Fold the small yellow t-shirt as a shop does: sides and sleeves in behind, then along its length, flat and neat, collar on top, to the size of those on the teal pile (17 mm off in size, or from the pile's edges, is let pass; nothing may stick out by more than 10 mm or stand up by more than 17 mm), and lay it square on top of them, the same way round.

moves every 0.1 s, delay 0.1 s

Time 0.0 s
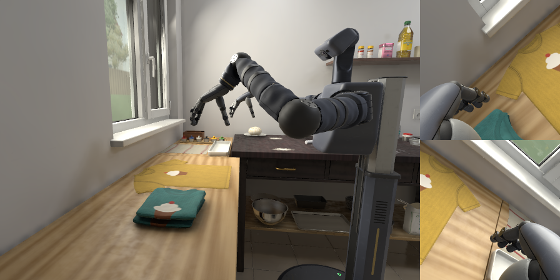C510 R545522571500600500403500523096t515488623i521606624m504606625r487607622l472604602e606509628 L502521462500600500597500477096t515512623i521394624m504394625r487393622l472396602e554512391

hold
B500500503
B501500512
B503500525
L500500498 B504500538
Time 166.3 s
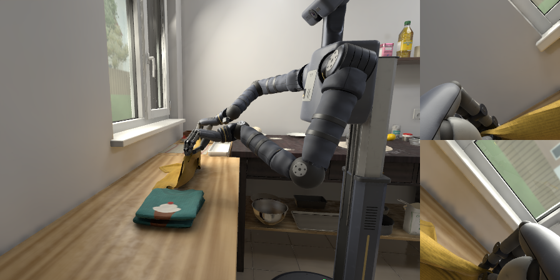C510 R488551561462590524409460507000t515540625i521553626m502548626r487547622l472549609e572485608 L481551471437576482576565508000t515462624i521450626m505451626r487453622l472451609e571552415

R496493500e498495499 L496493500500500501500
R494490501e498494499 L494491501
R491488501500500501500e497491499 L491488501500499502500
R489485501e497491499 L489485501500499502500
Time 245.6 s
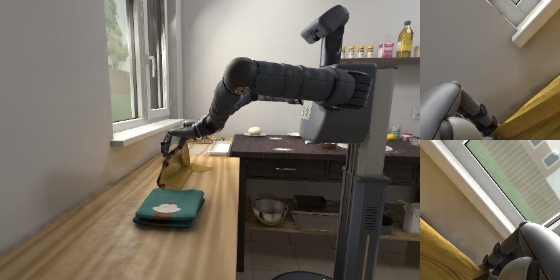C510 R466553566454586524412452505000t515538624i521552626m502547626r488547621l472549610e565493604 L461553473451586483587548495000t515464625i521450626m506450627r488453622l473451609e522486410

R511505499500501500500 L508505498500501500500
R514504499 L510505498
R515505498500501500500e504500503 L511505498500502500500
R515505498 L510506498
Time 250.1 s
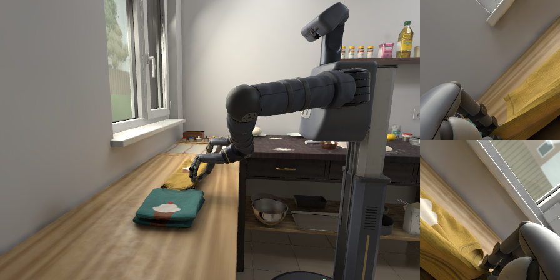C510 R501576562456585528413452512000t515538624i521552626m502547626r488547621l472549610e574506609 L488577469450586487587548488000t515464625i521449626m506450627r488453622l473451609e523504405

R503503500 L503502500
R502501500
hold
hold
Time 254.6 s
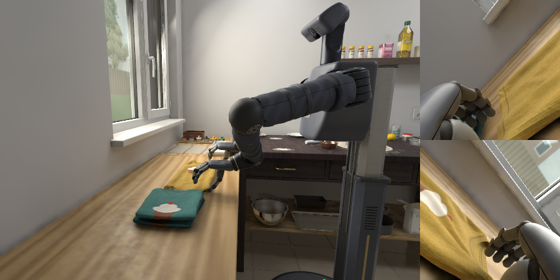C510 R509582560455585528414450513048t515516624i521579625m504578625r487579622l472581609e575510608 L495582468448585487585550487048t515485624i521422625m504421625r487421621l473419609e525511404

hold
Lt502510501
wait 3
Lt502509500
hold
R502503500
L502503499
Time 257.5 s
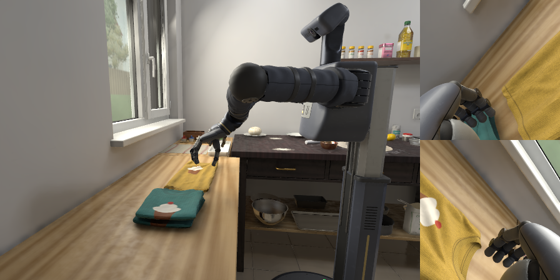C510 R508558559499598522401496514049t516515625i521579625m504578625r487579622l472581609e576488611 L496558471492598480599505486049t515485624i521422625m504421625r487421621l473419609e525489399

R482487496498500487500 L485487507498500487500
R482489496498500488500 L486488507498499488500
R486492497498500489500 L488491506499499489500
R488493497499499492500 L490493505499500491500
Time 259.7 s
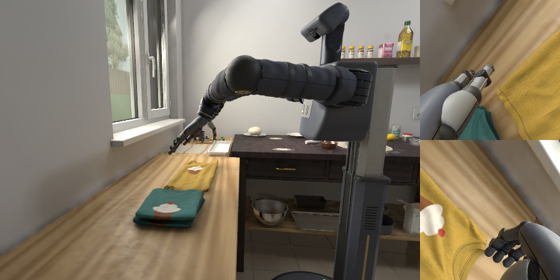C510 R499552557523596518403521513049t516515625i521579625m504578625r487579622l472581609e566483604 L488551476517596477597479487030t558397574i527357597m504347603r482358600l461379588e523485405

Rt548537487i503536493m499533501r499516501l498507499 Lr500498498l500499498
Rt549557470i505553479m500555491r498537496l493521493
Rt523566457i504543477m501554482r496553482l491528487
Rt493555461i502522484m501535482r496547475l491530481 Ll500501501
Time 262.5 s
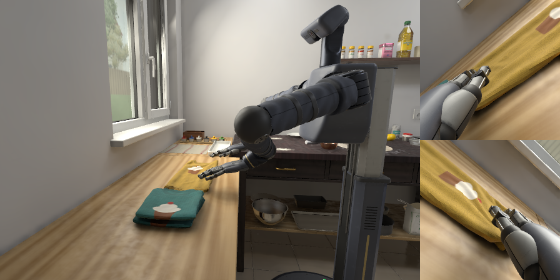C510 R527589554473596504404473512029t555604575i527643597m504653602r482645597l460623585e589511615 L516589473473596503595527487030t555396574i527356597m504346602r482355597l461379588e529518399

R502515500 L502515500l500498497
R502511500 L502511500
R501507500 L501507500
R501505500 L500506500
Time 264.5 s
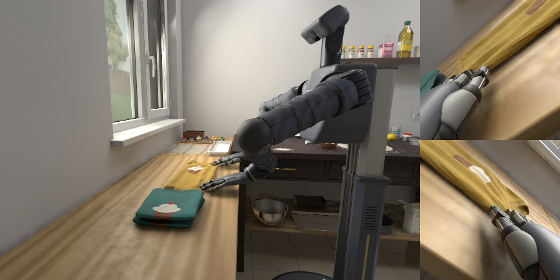C510 R529599554472596504405472512030t555604575i527644596m504655601r482645597l460623585e588516613 L517599474472596504595528487030t555396574i527356596m504346600r482354597l461380588e530524400

Rm501496504 Lm500504505r499500500
Ri500498503 Li500502501r500499499
hold
Rm500496505 Lm500505506
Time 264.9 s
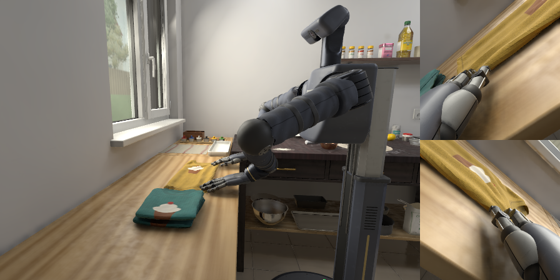C510 R529599554472596504405472512030t555604575i527644596m504655600r482645597l460623585e588516613 L517599474471596504595529487030t555396574i527357596m504345600r482354596l461379588e530525400

Rm500495505 Li500501502
Li499502503
R500498500m501495505e497495500 L500498500i499501502m500505506
R500493500 L500492500e497492499
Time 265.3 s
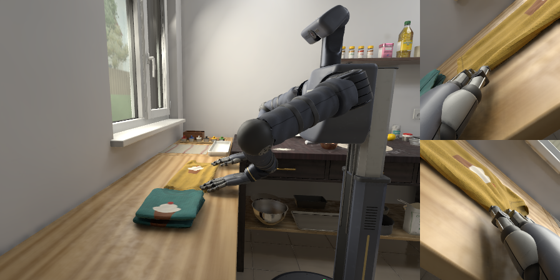C510 R529598554472596504405472512029t555604575i527643597m504653602r482645597l460623585e587516613 L518598474471596504595529487029t555396574i526357597m504346602r482353596l461379588e530524400

R500487499i500498502 L499486501i500501501m500505505e496489499
R500482496i500500501m500498503 L500481503i501500500e496489500
R499481491i500501499m500501500 L501481510i501499499m500499498e495492506
R498484485m499503497 L502484517m500496496e495498514
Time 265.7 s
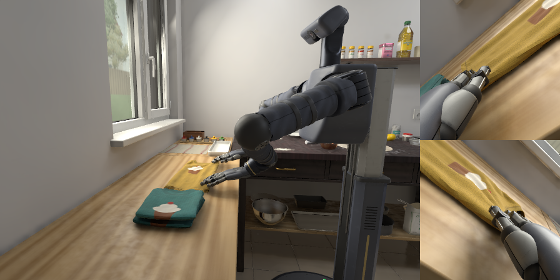C510 R529592552473596504405473512028t555604575i527643598m505650605r482645598l460623585e587512614 L518592476473596504595528487027t555396574i527357598m504351606r482353596l461379588e528520401

R496489477i500500499 L503490524m500496496e494502523
R495495472i500499500 L504495529e494506529
R497500472i500499500m500501499 L504500528e496509528
R499503476i500503496 L504503523l500501501e498509524
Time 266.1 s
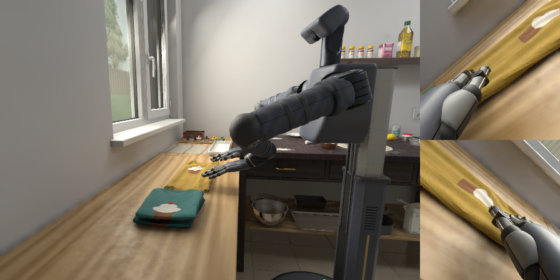C510 R527589541473596504404473512027t555604575i526638603m504653602r482645598l460623585e578516609 L519589487473596503595527487029t555396574i527357597m504347603r482353596l460379588e526523412

R499504484 L503505515l500498497
R499504491 L502506509
R500503496i501504495
hold
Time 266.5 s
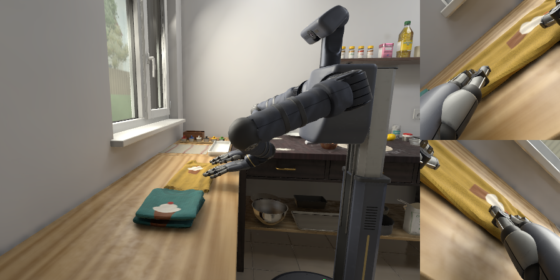C510 R527591536473596504404473512028t555604575i526640601m504653602r482645598l460623585e574519605 L520591491473596503595527487029t555396574i527357597m504347602r482353596l461380588e526525417

hold
R504498500 L504498499
R508497499i500503496 L508497499l499498497
R511503499 L510503499
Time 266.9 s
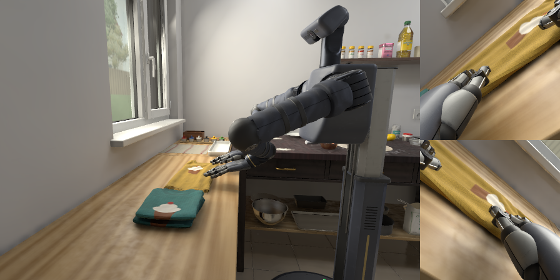C510 R528590536473596504404473512028t555604575i527640601m504653602r482645598l460623585e574519606 L522590491473596503595527487029t555396574i527357597m504347602r482353596l461379588e526525417

R510510499 L510510499
R506515499 L506515499
R502517499 L502517500e503507504
R500514500 L500515500
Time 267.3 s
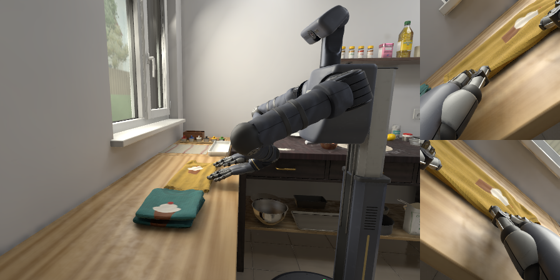C510 R531596536473596504404473512028t555604575i526641601m504653602r482645598l460623585e575523605 L524596491473596503595527487029t555396574i527357597m504347602r482353596l461380588e528529418

R500510500i500499500 L500510500
R501507500i500503496 L500506500
R501505500 L501504500
Ri501504495e497499498
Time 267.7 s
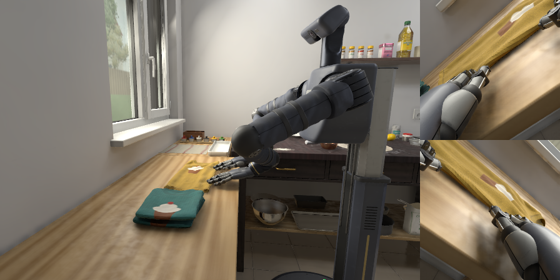C510 R531598536472596504405472512029t555604575i526642599m504655600r482645598l460623585e575525604 L524599491472596504595528487030t555396574i527356597m504345600r482353596l461380588e528531418

R500502500i501500499m500498502
R500497500i501501498 L499497500m501503503
R500491500i501501497m500497503 L500491499
R500485501i501501496 L500485499m501503503
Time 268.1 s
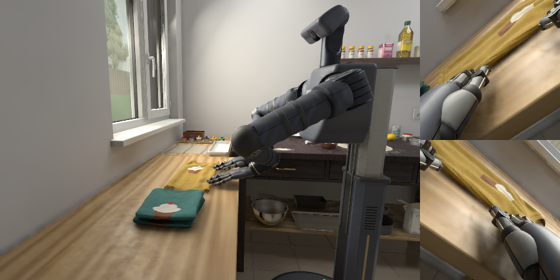C510 R531597536473596504405473512028t555604575i527641600m504653602r482645598l460623585e575524604 L524597491472596503595528487029t555396574i527357597m505347602r482353596l461380588e528530418

R499482500i500503495 L499482500m500501501e495489498
R497487500i500502497m500501500 L497487501m500499499
R493494501m500501499 L494494501
R487498502i500500501 L487497501
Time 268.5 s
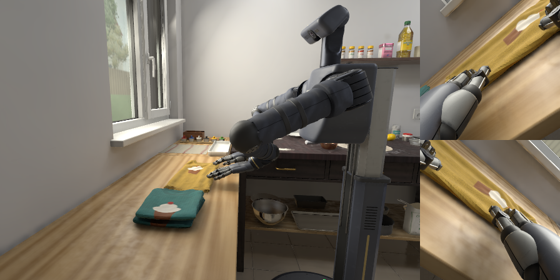C510 R530592536473596504404473512030t555604575i527644596m504654602r482645598l460623585e575521605 L523592491473596503595527487029t555396574i527357597m505347602r482353596l461379588e527527417

R481498502e494493499 L480497502
R475497503e492491498 L474497503
R470496504m500499500e492491498 L469498504
R468498504e491492497 L467498504
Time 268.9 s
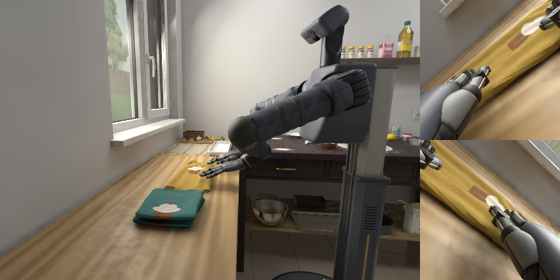C510 R519591537474596504404473512028t555604575i527644597m504650607r482645598l460623585e572517605 L513591492473596503595527487029t555396574i527357597m505347602r482353596l460379588e526523416

R468499504m500504495e491493496 L467498504
R468499503e491495495 L467499504
R468501504e490495494 L467501504
R468502504 L467502504
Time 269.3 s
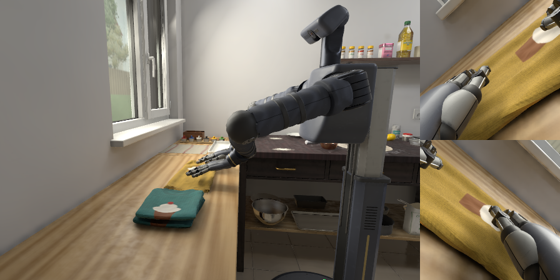C510 R505591539474596504404473512028t555604575i527644597m504650606r482645598l460623585e568515602 L498591494473596503595527487029t555396574i527357597m505347602r482353596l460379588e524519416

R469503504 L468503504e498496504
R473504503m500499500 L473503503e498496505
R478503503m500503496 L478503503l500501501e499498505
R486501502 L485502502l500498497e500501503
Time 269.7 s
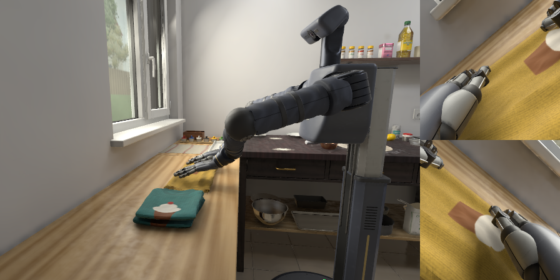C510 R493592541474596504404473512027t555604575i527644597m504648608r482645598l460623585e564514599 L486592496473596503595527487029t555396574i527357597m505347602r482353596l461380588e524518418

R492502500 L492503501e500502502
R497509500 L497509500e501505503
R499514500 L499514500e502508504
R500514500m500499500 L500514500e502507503
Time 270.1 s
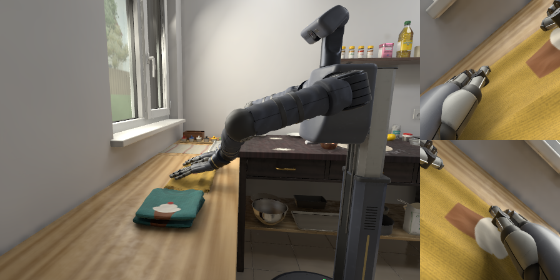C510 R491596541473596504404473512028t555604575i527644597m504650606r482645598l460623585e563516598 L484596496473596503595527487029t555396574i527357597m505347602r482353596l461379588e524520419

R500510500m500503496 L500510500
R501507500m500504495 L500506500
R501506500m500500499 L500504500
Rm501500498 L500503500
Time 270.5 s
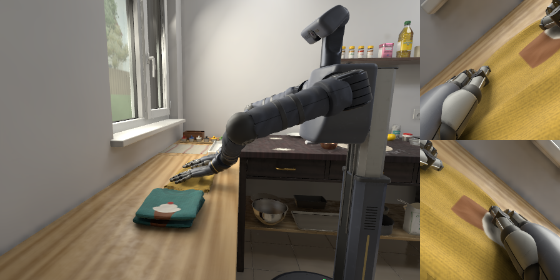C510 R491598541472596504405472512029t555604575i527644596m504653603r482645598l460623585e563518597 L484599496472596503595528487030t555396574i527356596m505346601r482353596l461379588e525522420

Rm501500498 L500501500m499500501
R501499501m501501497 L500497500
R501493501m501501496 L499491499
R500486500 L499485500m500500499
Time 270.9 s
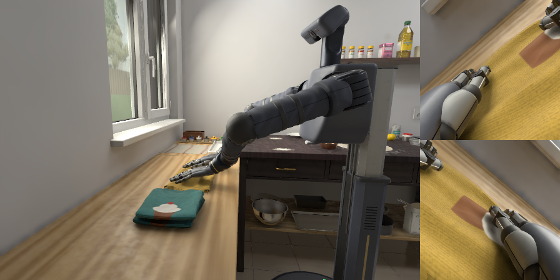C510 R491597541473596504405472512029t555604575i527644597m505653603r482645598l460623585e563518597 L484597496473596504595528487030t555396574i527356597m504346602r482353596l461379588e524521419

R500482500m500502496 L500482500m500499498
R500487500m500501500 L501487500
Rm499498503 Lm500499498
Rm499499502 Lm500498497
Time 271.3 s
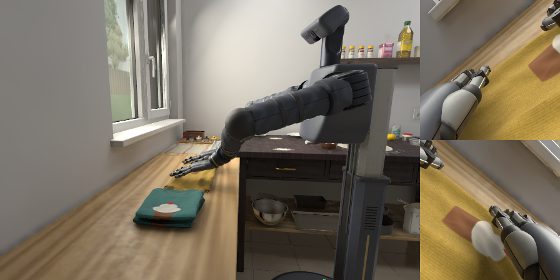C510 R491592541473596504405473512030t555604575i527644597m505654601r482645598l460623585e563515599 L484592496473596503595527487029t555396574i527357597m504348604r482353596l461379588e524518418

hold
R500499501 L500500499m500497497
R502498505e502496503 L500498495
R503497510e505493507 L500497489m500497496l500501501e500494491
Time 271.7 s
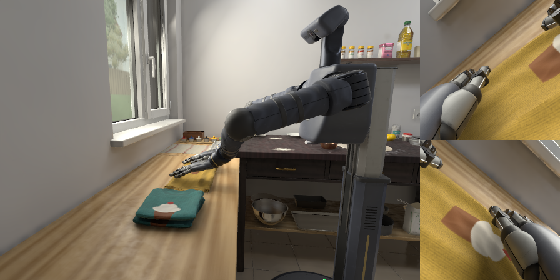C510 R491592542473596504404473512030t555604575i527644597m504654602r482645598l460623585e564514599 L484592495473596503595527487029t555396574i527357597m504347603r482353596l461379588e524518417

R504496518e511492512 L499496480m500498497l499498497e501492483
R506497525e517493516 L499496474m500500499e503493476
R507500528e519494516 L499500471m500501501e504495474
R506503527e518496514 L499504472e505497476
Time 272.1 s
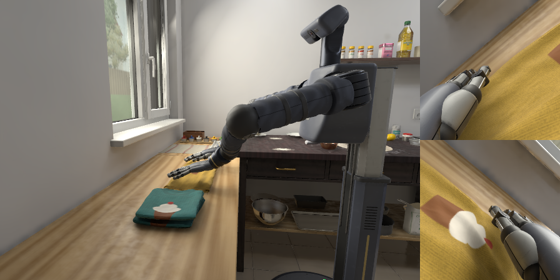C510 R494591552473596504404473512030t555604575i527644597m504654602r482645598l460623585e570511605 L483591485473596503595527487030t555396574i527357597m504346601r482353596l461379588e525515408

R505505522e514498510 L499505478e505499482
R503507515 L499506485e504501489
R501511507 L500511492e503505496
R501515502 L500515497e502509502
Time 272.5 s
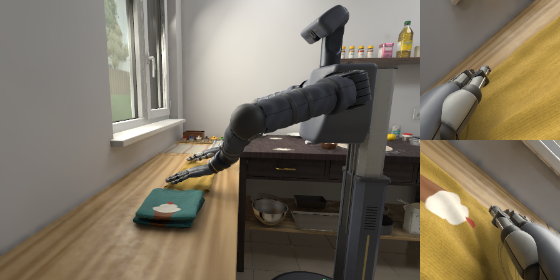C510 R495594558473596504404473512030t555604575i527644597m504654602r482645598l460623585e574511608 L483594478473596503595527487029t555396574i527357597m504347602r482353596l460379588e527516402

R501514499 L500514500e501508504
R500510500 L500510500e501506503
R500506500 L500506500e500503502
R500504500 L500504500
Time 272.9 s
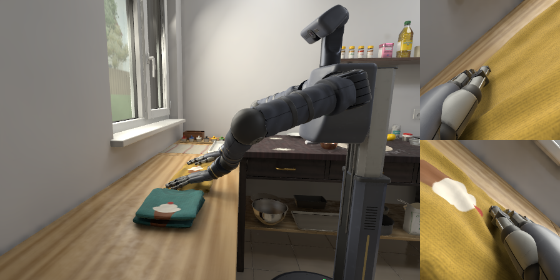C510 R495598558473596504405473512030t555604575i527644597m504655600r482645597l460623585e573514607 L483599478472596504595528487030t555396574i527356596m504346601r482353596l460379588e527518404

R500504500
R499502500m501498502
R500497500i500499501m501498503 L500497500m501501501
R500492500m501497503 L500492500r500501500
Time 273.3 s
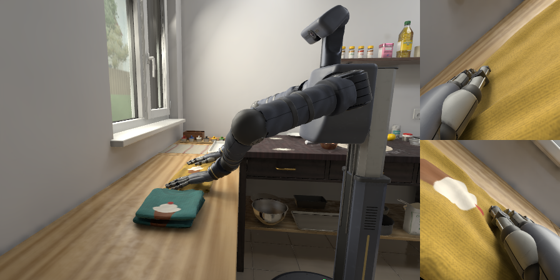C510 R495598558472596504405472512030t555604575i527644596m504654601r482645597l460623585e574514607 L483598478472596504595528487030t555396574i527356596m504346601r482353595l460379588e527518403

R500486500m501497503 L499485500i499501501l500501501
R500482500m500499501 L500482500r500501501l500498497
R500486500m500501499 L501486500r500501501
R500491500 L501491500
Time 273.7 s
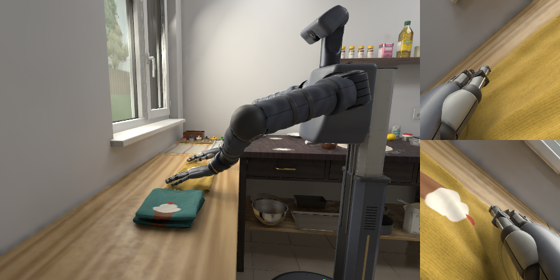C510 R495592558473596504405473512029t555604575i527643597m505652603r482645598l460623585e575511608 L483592478473596504595527487029t555396574i526357597m505347602r482355597l461380589e526515402

R500492501500500498500 L501492499500500499500i501500500
R500489501499499498500e500488502 L502489499500501498500e498489497
R500484501499498497500 L503484499500501497500
R500480501500498496500 L504480498499502496500
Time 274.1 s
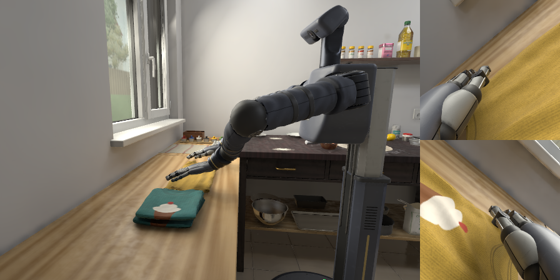C510 R495588559476597502404476511029t555604575i527643597m505653602r482645598l460623585e575507610 L484587478475597504596525486029t555396574i527357597m505347602r482355597l461379588e526511400

R501477502500498496500 L505477498499502495500m499500500
R501475502499498495500 L505475498499503495500
R500474502499497495500 L505473499499503495500e500477493
R500473502500496495500 L505473499499503495500e500475494
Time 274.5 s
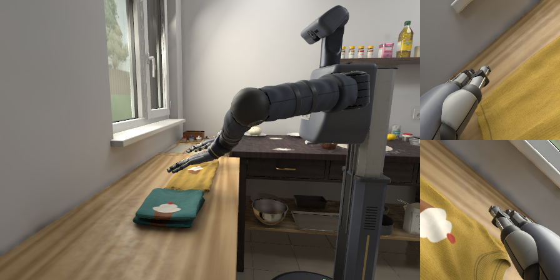C510 R496577559483598501402483508029t555604575i527643597m505653602r482645598l460623585e577499612 L486577477482598503597518482029t555396574i527357597m504347602r482355597l461379588e526503396

R500473503500496495500 L505473499499504495500
R500473502500496494500 L505472499499504495500
R501472502500496494500 L505471499499505494500
R501472502500495494500e506478502 L504472500499505494500
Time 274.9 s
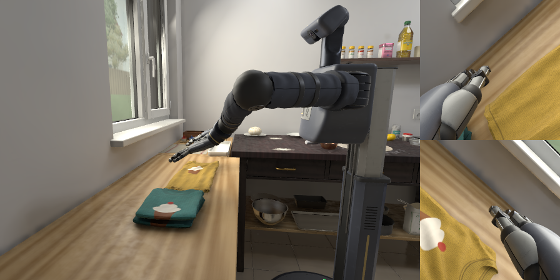C510 R496565560491600500400491502029t555604575i527643597m505653602r482645598l460623585e579491613 L488565477490600502597510476029t555396574i527357597m504347602r482355597l461379588e527493393

R501473502500495495500e504479500 L504473500499505495500e503478496
R500475501500495495500 L504475500499505495500
R500479501500496496500 L503479500499504496500
R501484501500497497500 L503485499499503497500l500501501
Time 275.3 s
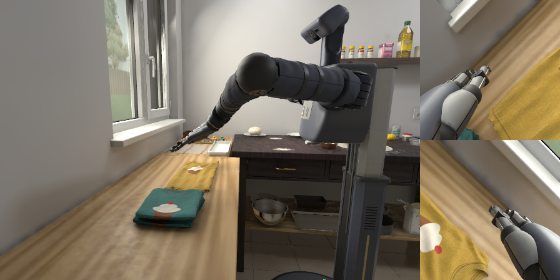C510 R497555561498600500400498495029t555604575i527643597m505653602r482645598l460623585e581483613 L490554477497600501595503469029t555396574i527357597m504347602r482355597l461379588e529485391

R500489501500498497500 L502489499499502498500l499498497
R500493500500498498500 L501493500499502498500
hold
hold
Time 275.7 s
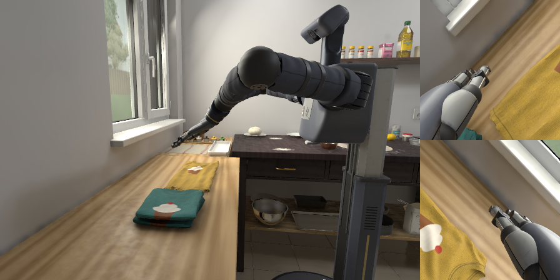C510 R497551561501600500400501492029t555604575i527643597m505653602r482645598l460623585e582482613 L491551476500600500594500466029t555396574i527357597m504347602r482355597l460380588e529483390

hold
Lt503502501i499501501l501500500
Lt519519512i498509510m500506506r500502502
Lt522547530i496521519m500517515r502510510l501500500
Lt500575544i495529522m500533520r504524519l504505505
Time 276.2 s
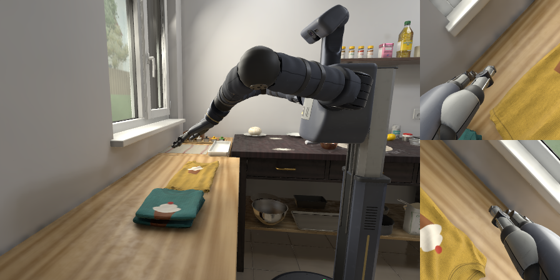C510 R497552561501600500400501492029t555604575i527643597m505653602r482645598l460623585e582482613 L491551476500600500594500466039t573414586i525366607m504354609r483359601l462381590e529483390

Lt456589539i496528517m500534516r504529519l508511510
Lt445571521m500525509r503520511l509512510
Lt459541504m500515502r502515506l506508506
Lt482519497
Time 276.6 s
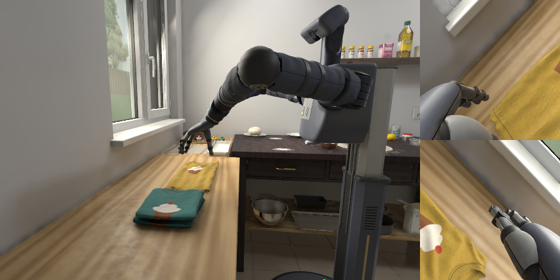C510 R497552561501600500400501492029t555604575i527643597m505653602r482645598l460623585e582482613 L491551476500600500594500466096t526505625i521393624m504390625r487388619l471394601e529483390

Lt489507498m500504500
Rt503498501i500499502 Lt493503499r500502501
Rt519481511i498491510m499494506r500498502
Rt521452530i496480518m499483514r502490510l502497504
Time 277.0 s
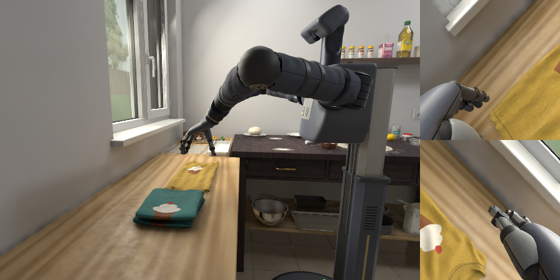C510 R497552561501600500400501492032t561600577i526641600m505652604r482644598l460623585e582482613 L491551476500600500594500466096t515512623i521394624m504394625r488393622l472395602e529483390

Rt500425544i495472521m499467520r503482515l506491510
Rt456411539i496474516m500467516r504470519l508489511
Rt445429521i498482510m500476509r503479512l508488510
Rt459458504m500485503r502483507
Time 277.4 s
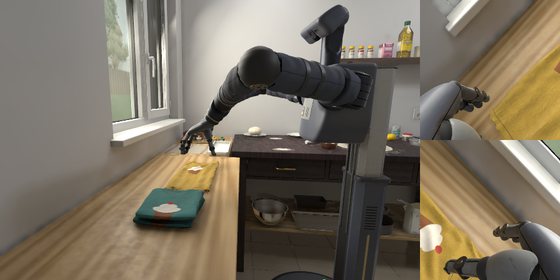C510 R497552561501600500400501492091t538506626i521610623m504614625r486616618l468612597e582482613 L491551476500600500594500466096t515512623i521394624m504394625r488393622l472395602e529483390

Rt483481497r501491503l503495504
Rt490493498l502497502
Rt493510500i500492501m500490499r500489501l502491505 Lt500491501i500508501m500508500r500509500l500506504
R501499500500499500500t495511501i500488501m500487500r500487500l501489506 L502500500500502500500t500487501i500512501m500512500r500512500l500509505
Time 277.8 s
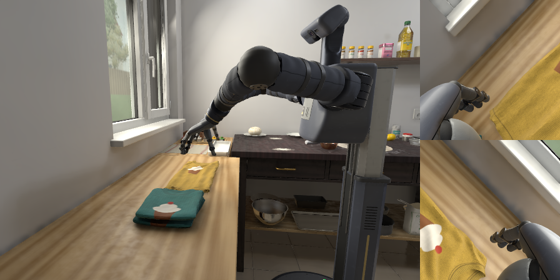C510 R497552561501600500400501492096t517491624i521603625m504604625r487605621l472604602e582482613 L491551476500600500594500466096t515511623i521396625m504396625r488395622l472396603e529483390

R503499500500497500500t498512501i500490500m500489500r500488500 L504499502500504500500t500486501i500514501m500512500r500511500
R506499500500495500500t500512500i500494499m500488500r500488500 L507499503500506500500i500512500m500512500r500511500l501508503
R508498500500493500500t500511500i500492499m500488500r500487500l501493503 L509498505500509500500t500494501i500512500m500512500r500511500l501510503
R510498500500490500500t500511500i500489500m500488500r500488500l501493503 L512498507500513500500t500499499i500511500m500512500r500511500l500509502
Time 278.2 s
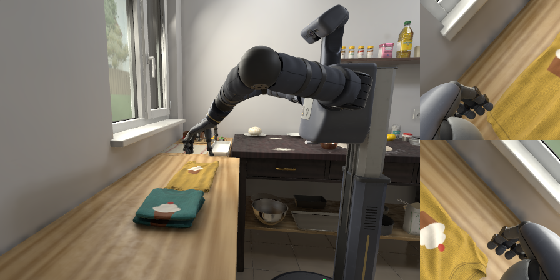C510 R499551561501600500401501485066t515507625i521590626m504588625r487588621l472595607e584482614 L494551478500600500591500458067t515495626i521414625m504412625r488411622l473409608e530483389

R511498499500489500500t500504500i500490500m500495500r500495500l501491502 L514498508500515500500t500499498i500505500m500505500r500510500l500508501e502496498
R512498499500488500500t500503500i500496500m500495500r500495500l500494501 L515498508500515500500t500494499i500504500m500505500r500505500l500506500e502495498
R512498499500488500500t500502500i500496500r500497500l500496500 L515498508500515500500t500492499r500503500l500505500e502497497
R512498500500488500500t500503500m500497500l500496500 L515498508500516500500t500499500i500501500m500501500e502498497
